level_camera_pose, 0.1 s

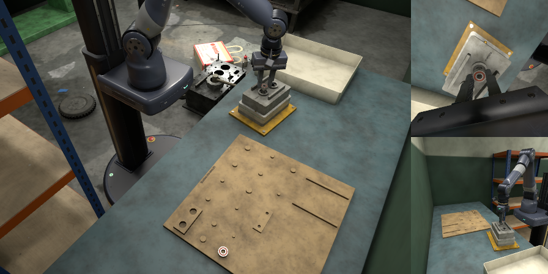R 215 658 876, 0 100 0, -100 0 -9, 27. Base. Camera 811, 0 73 68, 100 0 0
R554665469500600500400500491027 B500500500

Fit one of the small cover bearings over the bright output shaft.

R554665469500600500400500491000
